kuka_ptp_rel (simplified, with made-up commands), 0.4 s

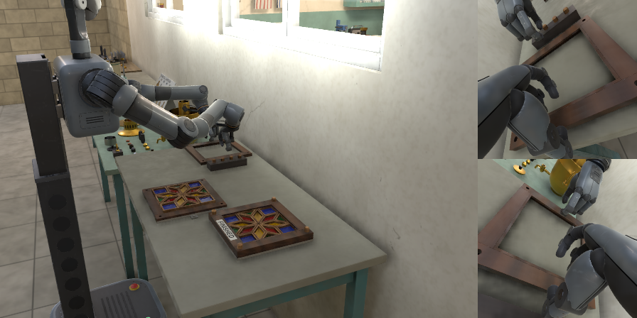R joints 49 12 -42 67 64 -63 -37, 618 73 875, 0 2 -100, 21 98 2, 28, tips 17 16 107, 27 77 109, 6 44 75, -13 40 66. L joints 43 41 -30 55 92 -77 -80, 628 295 847, 1 -2 -100, -14 99 -2, 28, tips 17 -16 108, 27 -77 109, 6 -44 75, -13 -40 67. Torso joints 711. Base. Camera -137 -1606 1547, 41 84 -37, 90 -44 -2

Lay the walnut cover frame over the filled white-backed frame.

R: PTP_REL {A1 0.77, A2 -1.68, A3 -1.34, A4 -5.01, A5 1.33, A6 2.81, A7 -2.67}
L: PTP_REL {A1 -0.01, A2 0.05, A3 0.04, A4 0.00, A5 0.05, A6 -0.05, A7 -0.04}
L: GRIP(27.4)
